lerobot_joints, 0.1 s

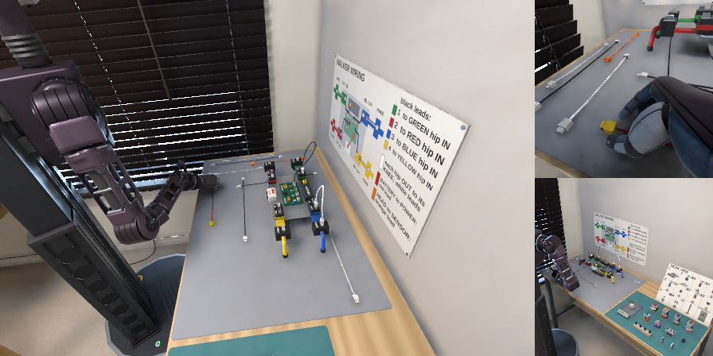R joints -1 22 -51 103 -30 -46 114, 392 15 18, 31 61 -73, 89 -45 0, 14, tips 13 21 104, 12 58 105, 5 37 62, -8 34 55, -18 33 50. Torso joints 715. Base. Camera 133 -836 646, 43 67 -60, 81 -59 -8
{"j1.pos": -0.7, "j2.pos": 21.8, "j3.pos": -51.1, "j4.pos": 102.9, "j5.pos": -29.7, "j6.pos": -45.6, "j7.pos": 113.7, "grip.pos": 17, "thumb_x.pos": 12.8, "thumb_y.pos": 20.7, "thumb_z.pos": 104.0, "index_x.pos": 12.4, "index_y.pos": 57.8, "index_z.pos": 105.3, "middle_x.pos": 5.5, "middle_y.pos": 36.8, "middle_z.pos": 62.2, "ring_x.pos": -8.0, "ring_y.pos": 33.8, "ring_z.pos": 55.3, "little_x.pos": -18.1, "little_y.pos": 32.5, "little_z.pos": 49.6, "t1.pos": 714.5, "forward.pos": 0.0, "left.pos": 0.0, "turn_left.pos": 0.0}

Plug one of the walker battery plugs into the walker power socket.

{"j1.pos": -0.1, "j2.pos": 20.1, "j3.pos": -51.1, "j4.pos": 100.2, "j5.pos": -30.7, "j6.pos": -44.5, "j7.pos": 114.1, "grip.pos": 17, "thumb_x.pos": 13.0, "thumb_y.pos": 20.5, "thumb_z.pos": 104.0, "index_x.pos": 12.2, "index_y.pos": 58.1, "index_z.pos": 105.4, "middle_x.pos": 5.4, "middle_y.pos": 36.2, "middle_z.pos": 61.6, "ring_x.pos": -8.0, "ring_y.pos": 33.0, "ring_z.pos": 54.8, "little_x.pos": -17.4, "little_y.pos": 32.7, "little_z.pos": 49.0, "t1.pos": 714.6, "forward.pos": 0.0, "left.pos": 0.0, "turn_left.pos": 0.0}
